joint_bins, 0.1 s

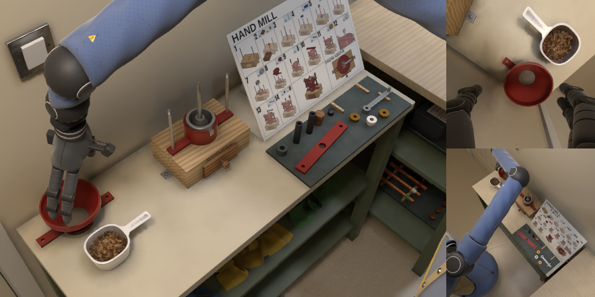R joints 106 3 -125 80 -54 13 59, 886 112 136, 16 5 -99, -35 94 -1, 151, tips 0 -88 177, 15 86 178, -15 86 178. Torso joints 703. Base. Camera 243 515 1095, 34 -53 -78, -84 -55 0

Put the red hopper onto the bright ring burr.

125 125 128 123 128 128 127 252 128 128 128 128 128 128 128 128 128 128 128 128 128
